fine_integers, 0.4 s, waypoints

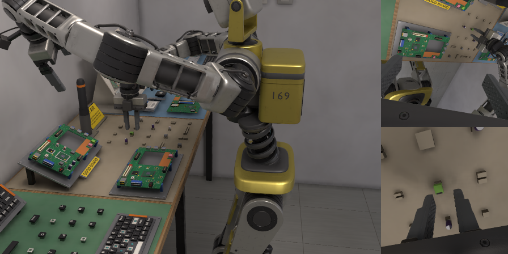R 450 -252 893, 0 1 -100, -100 0 0, 26. L 475 180 1243, -9 -54 -83, 16 -83 53, 110. Base. Camera -37 1197 1569, 17 -90 -41, -98 -18 -2
45028,-25163,89309,-22154,22257,96,2598,47453,18025,124289,25620,1780,-1818,11000,0,0,0

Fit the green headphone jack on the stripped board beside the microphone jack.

45656,-25778,88926,-22186,22216,20,2598,47451,18039,124288,25618,1777,-1823,11000,0,3,-3
